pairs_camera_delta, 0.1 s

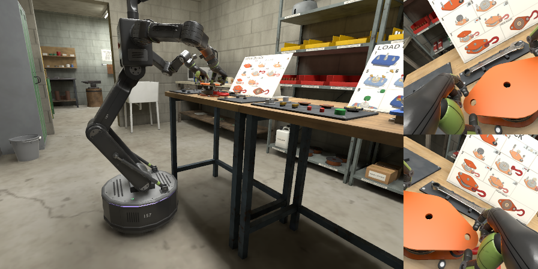R 99 -302 1391, -11 89 44, 85 -14 50, 24, tips 16 20 107, 16 73 108, 6 45 63, -10 43 56, -22 42 51. L 6 -344 1535, 11 99 9, -85 14 -50, 22, tips 16 -22 107, 17 -72 108, 6 -45 63, -10 -43 56, -22 -42 51. Base. Camera 996, 1 -96 -26

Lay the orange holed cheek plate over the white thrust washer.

R: position x=-4 y=+3 z=+1 rotation rx=+0.1 ry=-0.1 rz=+0.0 grip=-16 thumb thumb_x=+4 thumb_y=+10 thumb_z=-2 index index_x=+1 index_y=-10 index_z=-3 middle middle_x=+0 middle_y=+0 middle_z=+0 ring ring_x=+0 ring_y=-1 ring_z=+0 little little_x=+0 little_y=+0 little_z=+0 | L: position x=-1 y=+4 z=-2 rotation rx=+0.1 ry=+0.5 rz=+0.2 grip=-15 thumb thumb_x=+2 thumb_y=-10 thumb_z=-3 index index_x=+2 index_y=+10 index_z=-4 middle middle_x=+0 middle_y=+0 middle_z=+0 ring ring_x=+0 ring_y=+0 ring_z=+0 little little_x=+0 little_y=+0 little_z=+0 | base forward=+0 left=+0 turn_left=+0.0
